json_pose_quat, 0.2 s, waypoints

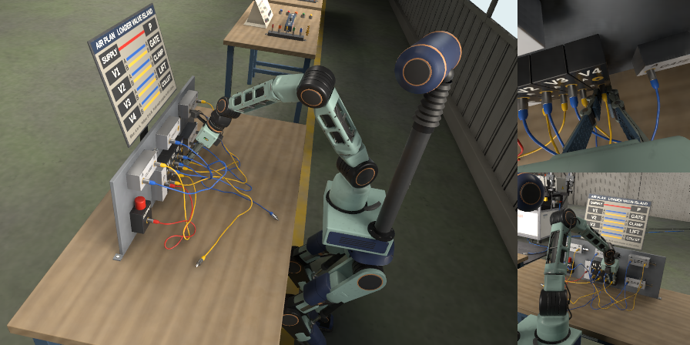R 634 -61 84, 51 -1 -86, -1 -100 1, 13. Base. Camera 274 1144 955, 6 -81 -59, -98 -15 11
{"arm": {"position": [0.634, -0.061, 0.084], "rotation": [0.007, 0.965, -0.002, 0.263], "gripper": 0.013}, "base": [0.000, 0.000, 0.000]}

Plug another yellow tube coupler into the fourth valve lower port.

{"arm": {"position": [0.633, -0.060, 0.084], "rotation": [0.001, 0.965, 0.001, 0.261], "gripper": 0.027}}
